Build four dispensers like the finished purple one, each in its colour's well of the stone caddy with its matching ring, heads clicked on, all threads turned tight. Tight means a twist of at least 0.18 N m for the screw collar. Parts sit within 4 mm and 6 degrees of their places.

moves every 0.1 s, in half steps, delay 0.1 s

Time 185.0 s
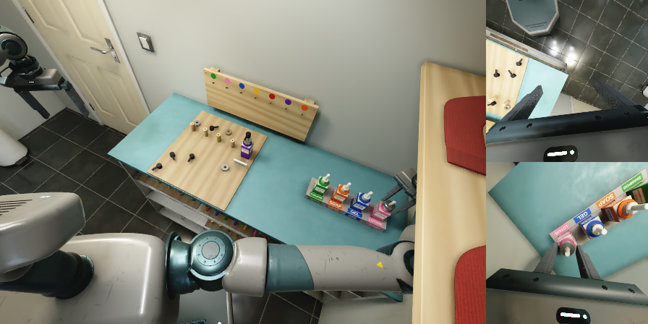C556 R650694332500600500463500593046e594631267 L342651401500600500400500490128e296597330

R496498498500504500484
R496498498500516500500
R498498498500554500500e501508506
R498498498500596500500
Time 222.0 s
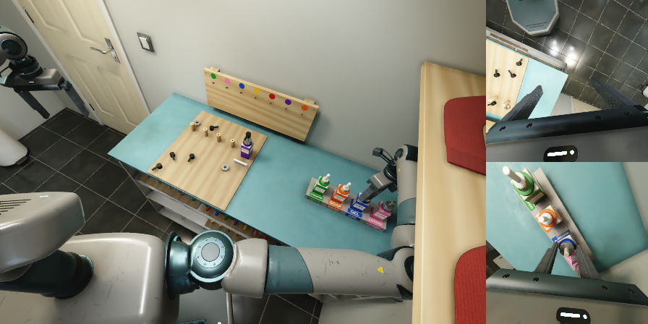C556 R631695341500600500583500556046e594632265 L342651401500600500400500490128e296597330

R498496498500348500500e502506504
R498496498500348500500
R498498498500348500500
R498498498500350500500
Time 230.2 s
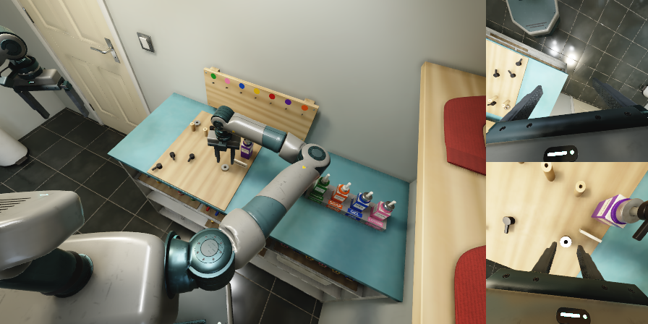C556 R488709390500600499599500487052e561647348 L341651401500600500400500490128e296596330

hold
hold
hold
hold
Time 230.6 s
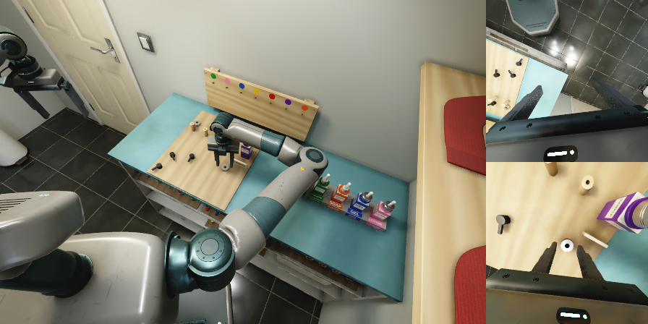C556 R487714390500600500599500489052e561650348 L341651401500600500400500490128e295596330

hold
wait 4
R500514498
R500528496
R500538496e494514501
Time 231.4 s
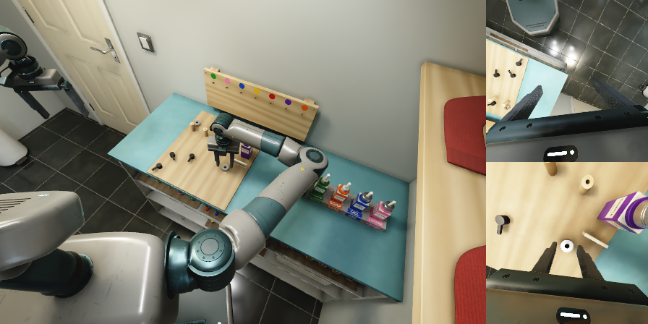C556 R487716390500600500599500489052e561650348 L341651401500600500400500490128e296596330

R500536498e496508502
R500524498e494506503
hold
hold
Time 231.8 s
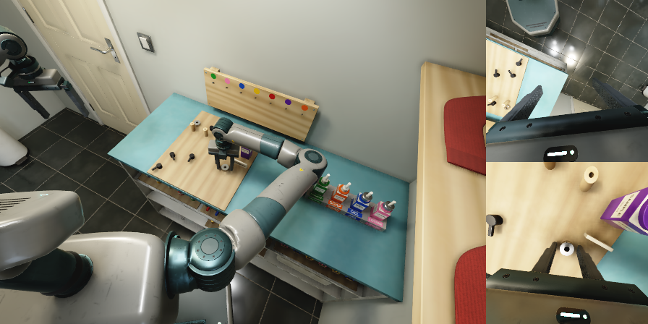C556 R487721390500600500599500489052e561652348 L341651401500600500400500490128e296596330

hold
hold
R500498498500500500478
hold
hold
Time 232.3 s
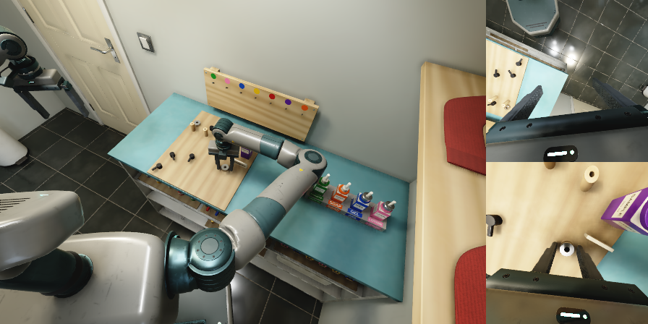C556 R487721390500600500599500489035e561652348 L341651401500600500400500490128e295596330

hold
R502486496
R507462491500498500493
R529442472502488500504
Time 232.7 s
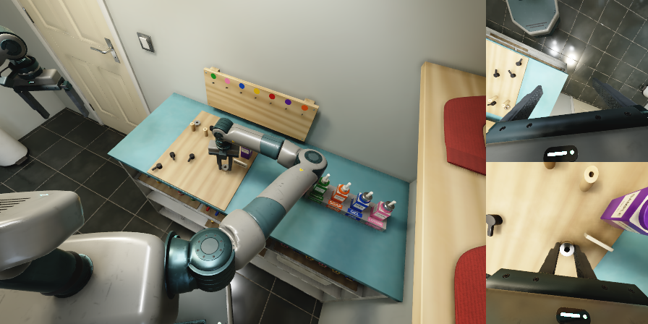C556 R488720390500600499599500489035e561652347 L341651401500600500400500490128e295596330

R559430445500470500500
R593430422500448500500
R615438408500424500500
R629442405500406500500
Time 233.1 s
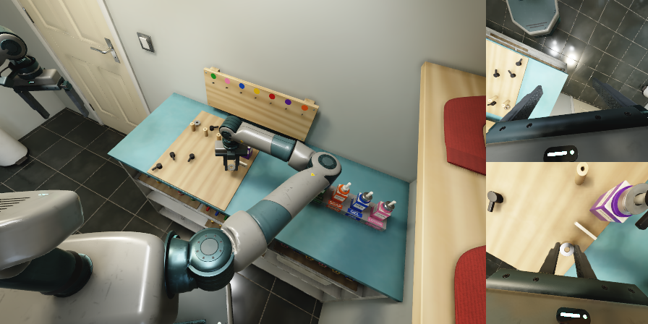C556 R500709380500600501599500513035e573645335 L341651401500600500400500490128e295596330

R637446406498396498500
R642448412498392498500
R644450421498392498500
R643450429498392500500
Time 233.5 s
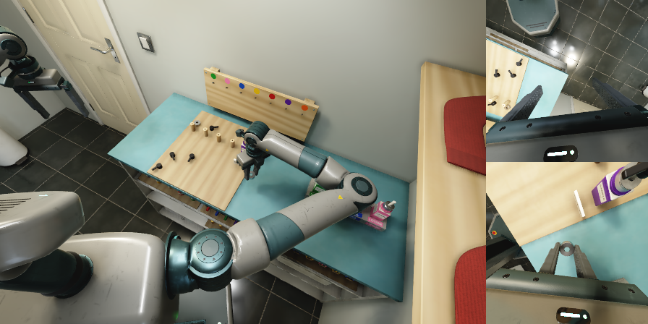C556 R520702367500600501580500560035e584640317 L342651401500600500400500490128e296596330

R644450437498394500500
R644452445500396498500
R643452453500398498500
R640454458500400498500
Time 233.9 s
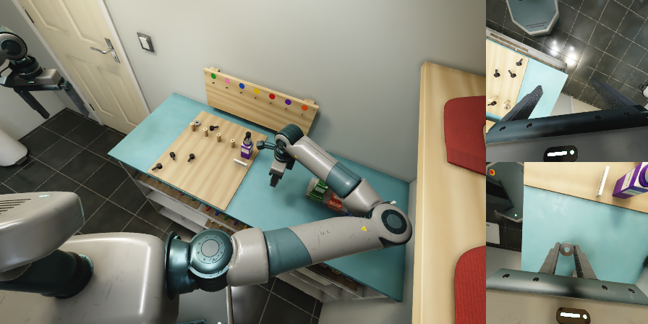C556 R543694358499600500534500594035e593634292 L342651401500600500400500490128e296596330

R640454464500400498500e508488406
R641454469500402498500
R643456475500402498500
R644458479500402498500
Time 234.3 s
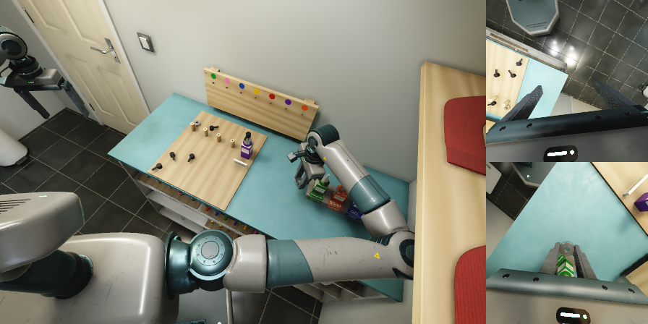C556 R566687353499600500480500598035e594631274 L342651401500600500400500490128e296596330

R646458485500402498500
R648456489500402498500
R647458495500406498500e501504506
R643468499500422498500e500506518
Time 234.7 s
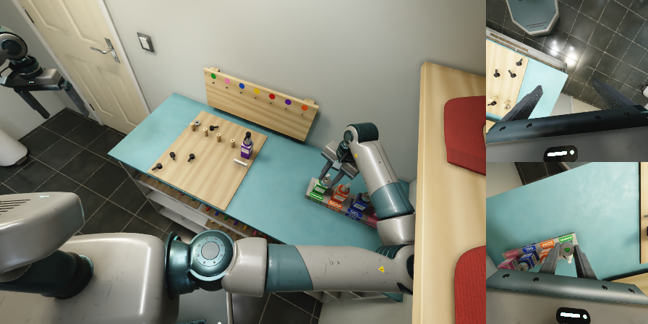C556 R590680350499600500432499574035e594630267 L342651401500600500400500490128e296596330

R628486504500440496500e502508526
R600514503500462496500e500504518
R566534502500478496500
R536542501
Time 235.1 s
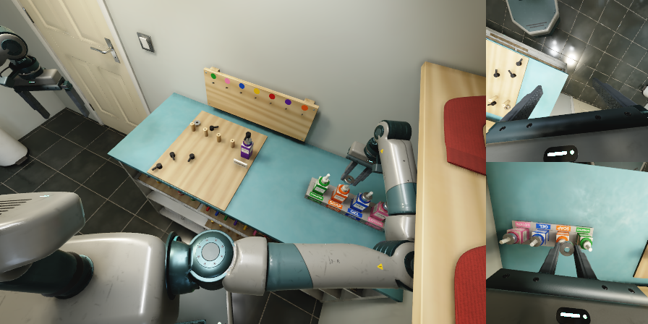C556 R609679351499600500413499549035e594631269 L342651401500600500400500490128e296596330

R514536501
R504522500500498498500
R500510498
hold
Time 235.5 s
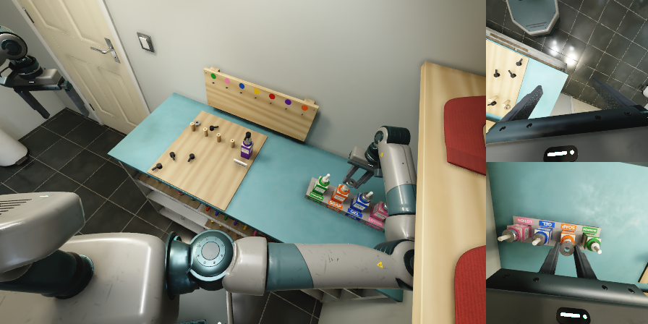C556 R613685351500600500411500546035e594631269 L342651401500600500400500490128e296596330

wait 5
R496496498
hold
hold
hold
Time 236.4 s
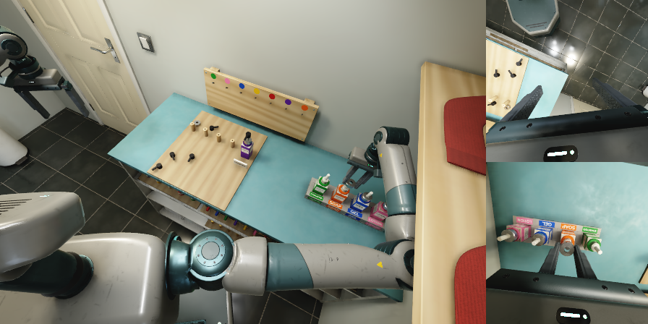C556 R613685351500600500411500546035e594631269 L342651401500600500400500490128e296596330

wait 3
R496500498
R496504498
R496508498
R496510498
R498512498
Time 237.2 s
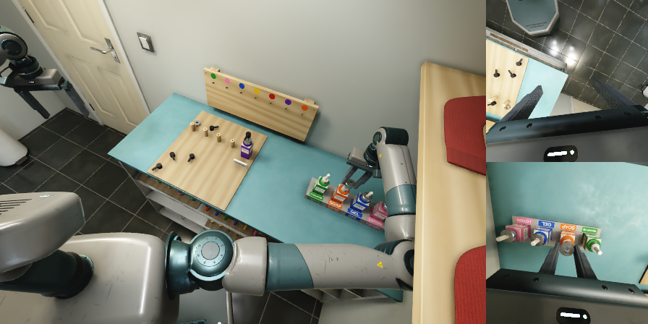C556 R612686351500600500411500546035e594631269 L342651401500600500400500490128e296596330

R498512498
R498512500498500502500
R498510500490500505500
R498510500483500509500
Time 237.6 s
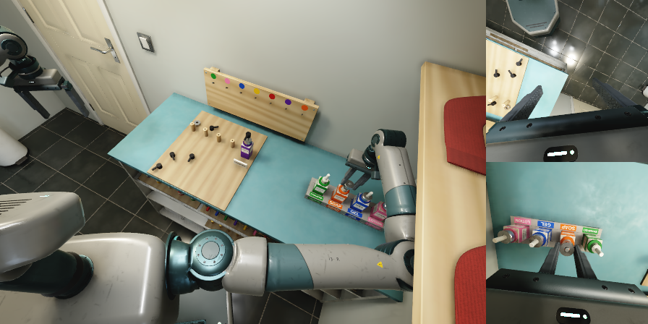C556 R612688351500600499411500546035e594630268 L342651401500600500400500490128e296596330

R498508502479500510500
R500508502479500510500
R500508500481500508500
R500508498
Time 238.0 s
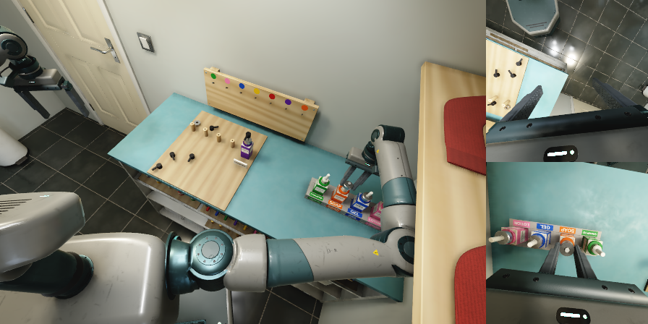C556 R612690352494599489411500546035e594631276 L342651401500600500400500490128e296596330

R496508496
R495504491
R495502491504500496500
R497502492515500493500
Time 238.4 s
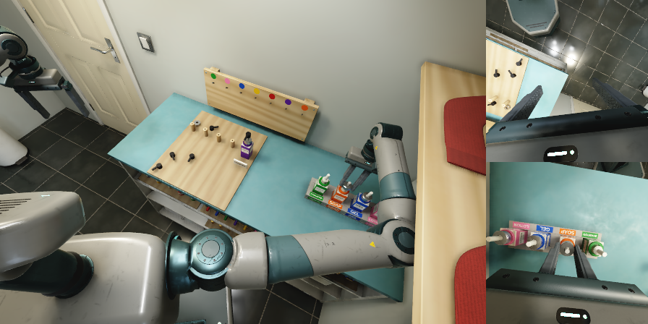C556 R612692351492598484411500546035e594632280 L342651401500600500400500490128e296596330

R499502494523500490500
R496502496527500488500
R496502498523500490500
R498504500
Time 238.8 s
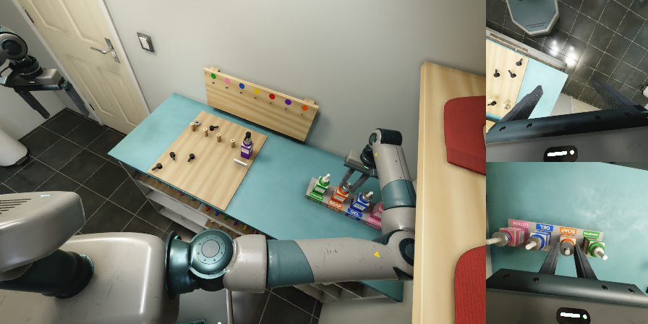C556 R612693351497600494411500546035e594631272 L342651401500600500400500490128e296596330

R500504502
hold
hold
hold
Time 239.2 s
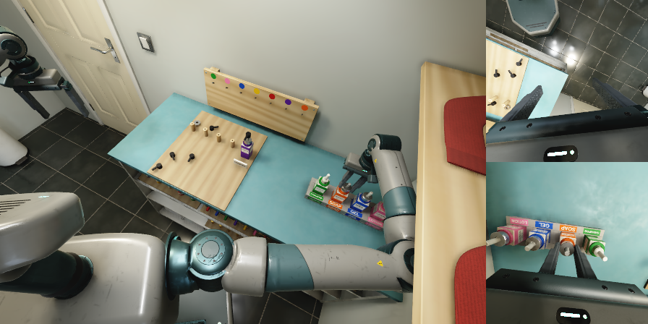C556 R612694351500600500411500546035e594630268 L342651401500600500400500490128e296596330

R498500498500546500500
R498502498500592500500e501506506
R498502498500628500500
R498502498500644500500
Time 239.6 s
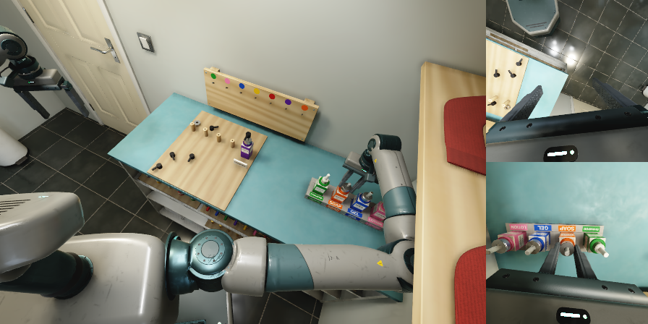C556 R612694351500600500427500569035e594630268 L342651401500600500400500490128e296596330

R498502498500650500500
R498502498500652500500e500502500
R498502498500652500500
R498502498500650500500
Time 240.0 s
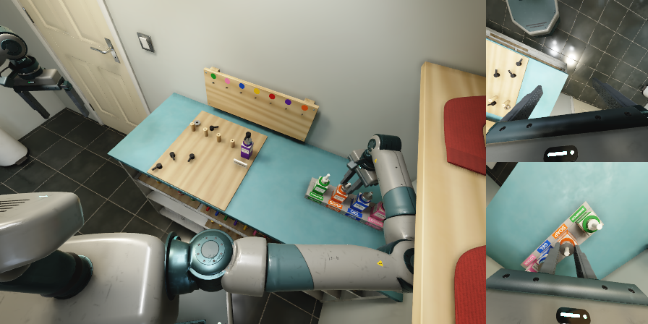C556 R612694351500600500490500600035e594630268 L342651401500600500400500490128e296596330

R498502498500650500500
R498502498500652500500e500500502
R498502498500652500500
R500502498500652500500
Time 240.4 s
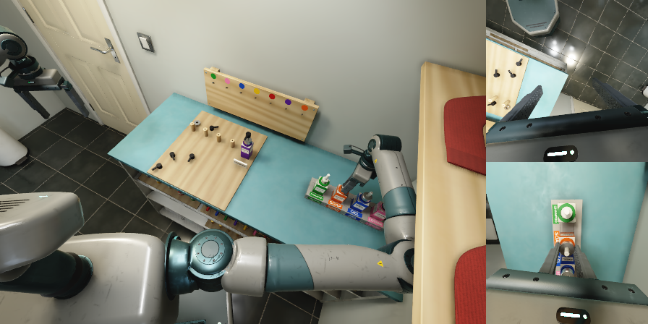C556 R612694351500600500567500574035e594630268 L342651401500600500400500490128e296596330

R500502498500652500500e501504506
R500502498500652500500
R498502498500652498500
R498502498498652498500
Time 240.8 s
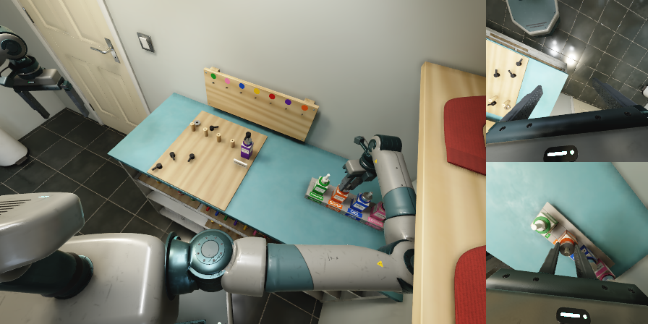C556 R612694351499600500599501490035e594630267 L342651401500600500400500490128e296596330

R498502498500652500500e501504506
R500502498500652500500
R500502498500652500500
R500502498500652500500
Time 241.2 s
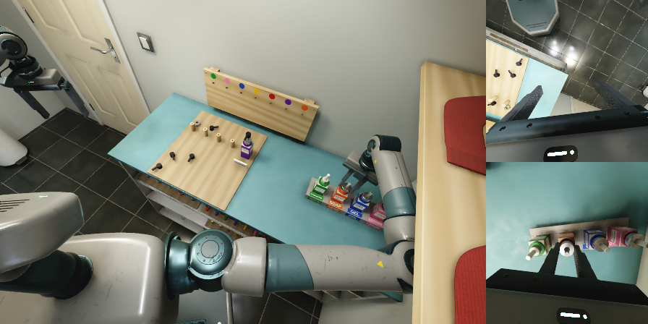C556 R612694351500600500559500419035e594630267 L342651401500600500400500490128e296596330

R498502498500652500500
R498502498500652500500e501506506
R500502498498650500500
R500502498500650500500
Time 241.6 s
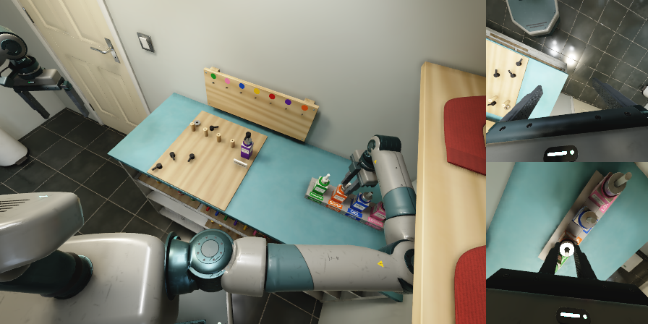C556 R612694351500600500490500400035e594629267 L341651401500600500400500490128e296596330

R500502498500652500500
R498502498500652500500
R498502498500650500500e501502508
R498502498500618500500
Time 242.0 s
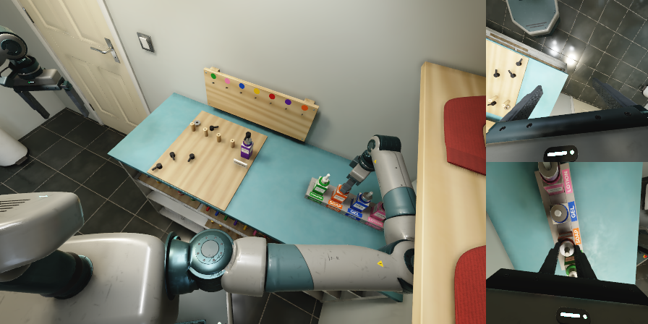C556 R612694351500600500414500449035e594629268 L341651401500600500400500490128e296596330

R498500498500574500500
hold
hold
hold
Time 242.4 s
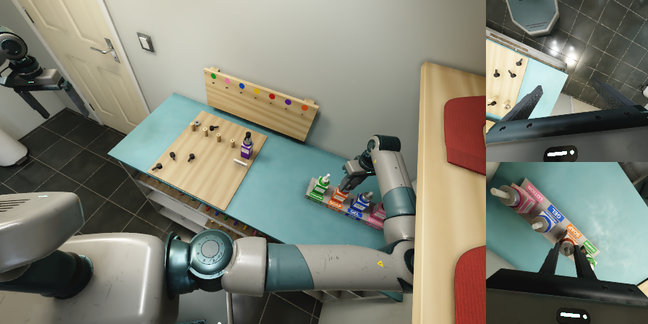C556 R612694351500600500401500487035e594630268 L342651401500600500400500490128e296596330

hold
R498498498500498500511
R498498498500490500500
R498496498500452500500
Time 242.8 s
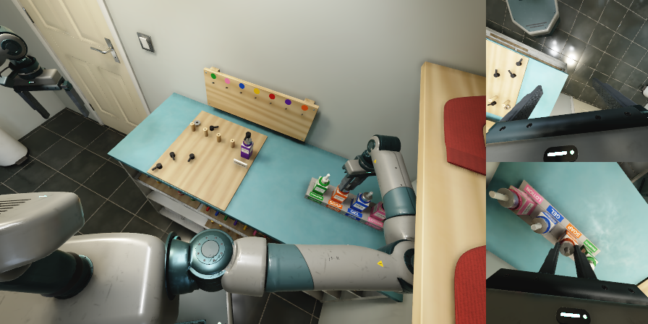C556 R612694351500600500401500488046e594630268 L342651401500600500400500490128e296596330

R498496498500410500500
R498496498500376500500
R498496498500358500500e500502502
R498496496500352500500
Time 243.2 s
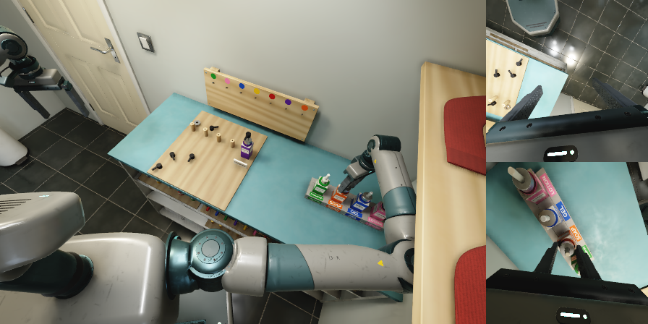C556 R612694351500600500413500452046e594629268 L342651401500600500400500490128e296596330

R498498498500350500500
R498498498500348500500e500504502
R498498498500348500500
R498496498500348500500
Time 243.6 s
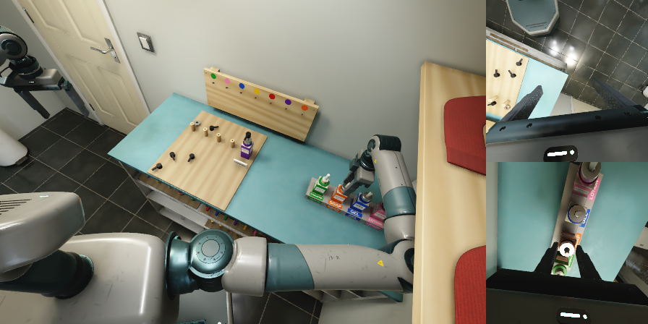C556 R612694351500600500476500403046e594629268 L342651401500600500400500490128e296596330

R498496498500348500500
R498498498500348500500e501506506
R498498498502348500500
R498498498502348500500
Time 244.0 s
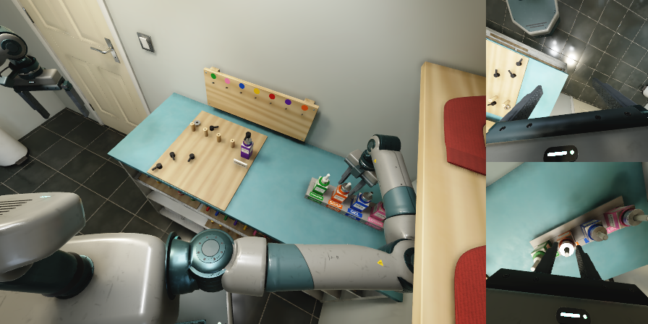C556 R612694351500600499557499418046e594629268 L342651401500600500400500490128e296597330

R498498498500348500500
R498496498500348500500e501504508
R498496498500348500500
R498496498500348500500
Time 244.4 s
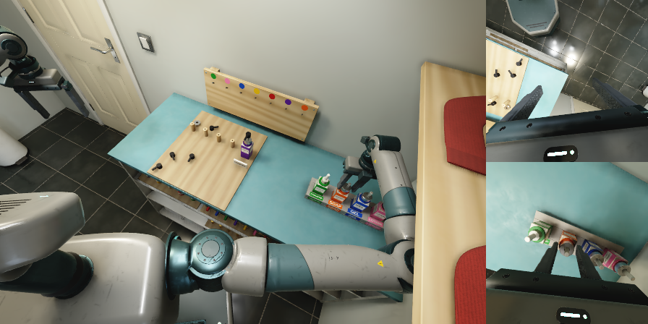C556 R612694351500600500599500488046e594630268 L342651401500600500400500490128e296596330

R498498498500348500500
R498498498500348500500e501504508
R498498498500348500500
R498496498500348500500
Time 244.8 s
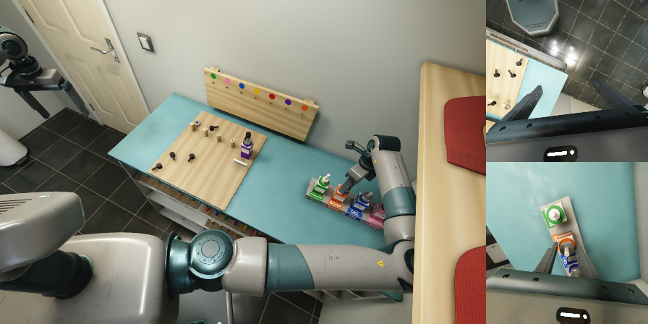C556 R612694351500600500575500566046e594630268 L342651401500600500400500490128e296596330

R498498498500348500500
R498496498500348500500e501506506
R498496498500348500500
R498496498500348500500
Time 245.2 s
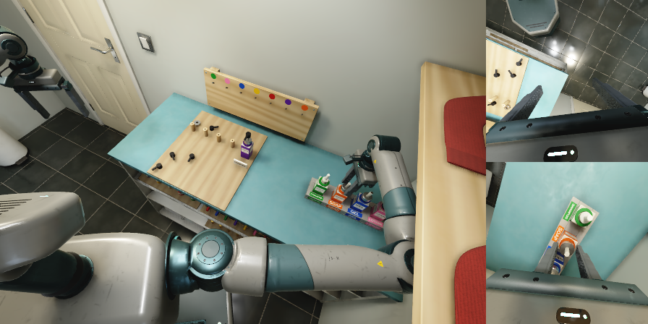C556 R612694351500600500500500600046e594630267 L342651401500600500400500490128e296596330

R498498498500356500500
R498498498500394500500
hold
hold
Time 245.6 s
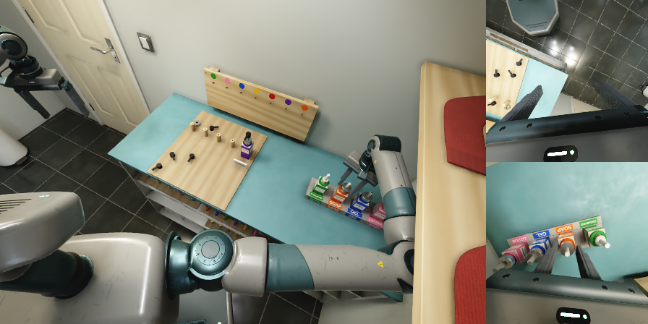C556 R612694351500600500430500571046e594630267 L342651401500600500400500490128e296596330

hold
hold
hold
R498498498500504500483
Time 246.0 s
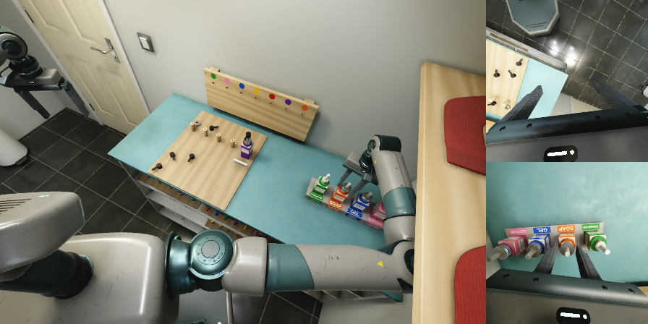C556 R612694351500600500422500563046e594630267 L342651401500600500400500490128e296596330

R498498498500514500500
R498498498500552500500
R498498498500596500500e501504508
R498498498500628500500
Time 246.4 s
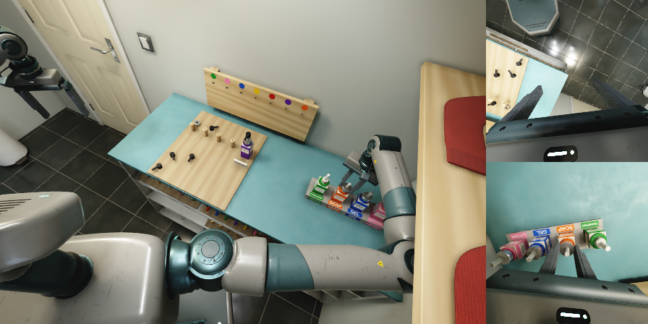C556 R612694351500600500439500579035e594630268 L342651401500600500400500490128e296596330

R498498498500642500493
R498498498500648500500
R498498498500650500500e500502502
R498498498500652500500
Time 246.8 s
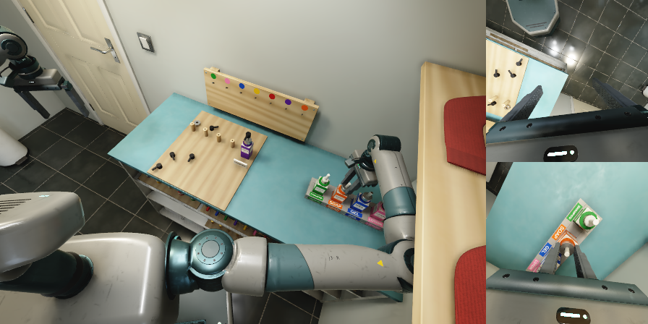C556 R612694351500600500515500599035e594630268 L342651401500600500400500490128e296596330

R498498498500652500500
R498498498500652500500e501504506
R498498498500652498500
R498498498500650498500
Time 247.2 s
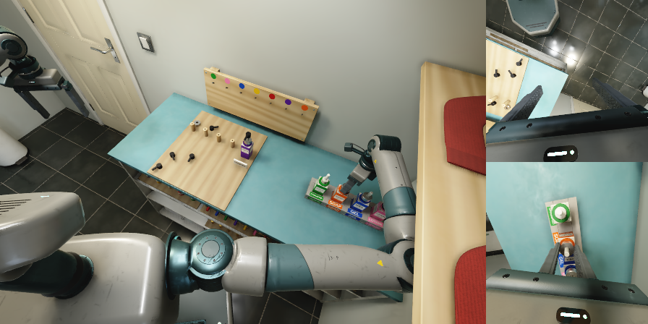C556 R612694351500600500578501563035e594630268 L342651401500600500400500490128e296596330

R498498498500650498500
R498498498500650498500e500502502
R498498498500652500500
R498498498500652500500
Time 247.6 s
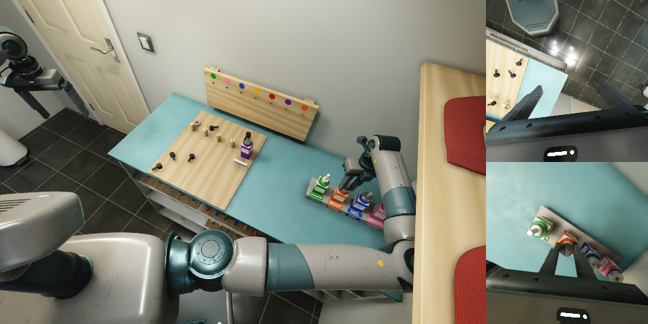C556 R612694351500600500599500485035e594630268 L342651401500600500401500490128e296596330

R498498498500652500500
R498498498500652500500e501502506
R498498498500652498500
R498498498500650498500
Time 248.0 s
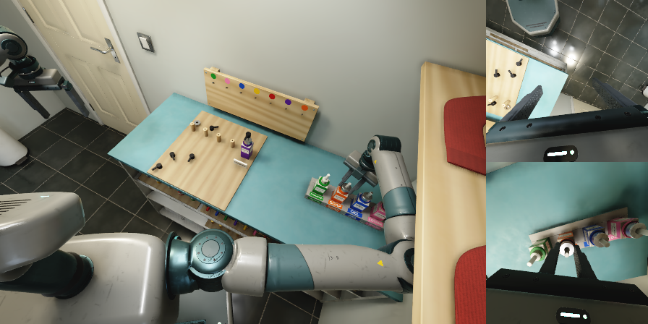C556 R612695351500600500545500411035e594630268 L342651401500600500400500490128e296596330

R498498498500650500500
R498498498500652500500e501504508
R498498498500652500500
R498498498500652500500
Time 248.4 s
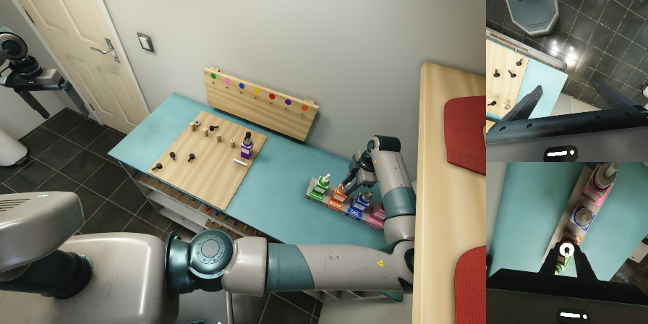C556 R612695351500600500474500403035e594629267 L342651401500600500400500490128e296596330

R498498498500650500500
R498498498500650500500e500502502
R498498498500644500500
R498498498500606500500
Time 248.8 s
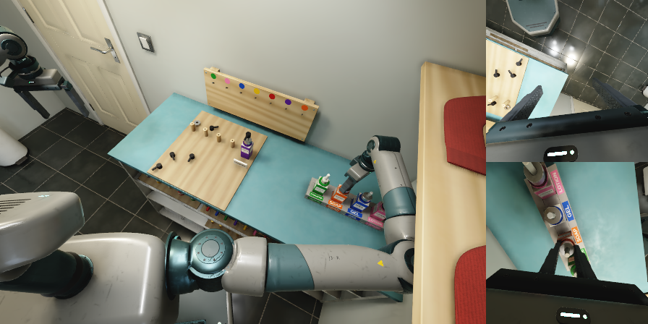C556 R612695351500600500407500463035e594630267 L342651401500600500400500490128e296596330

hold
hold
hold
hold
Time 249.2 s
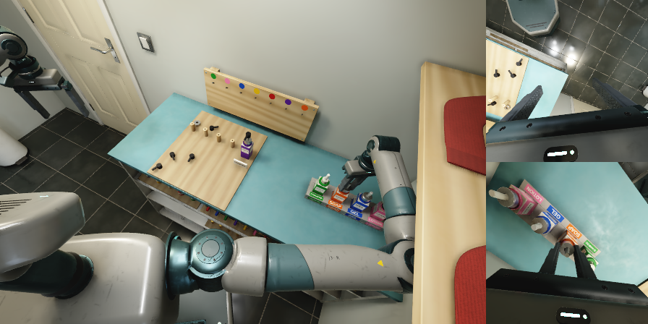C556 R612695351500600500401500488035e594629268 L342651401500600500400500490128e296596330

hold
R498498498500500500511
R498498498500490500500
R498498498500452500500
R498496498500410500500
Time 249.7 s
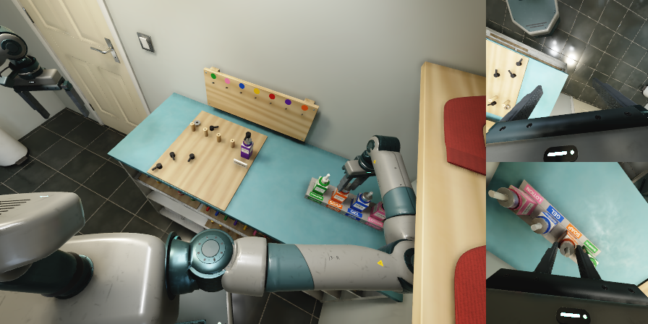C556 R612695351500600500401500488046e594629268 L342651401500600500400500490128e296596330

R498496498500376500500e500502502
R498496496500358500500
R498498498500352500500
R498498498500350500500e501506506
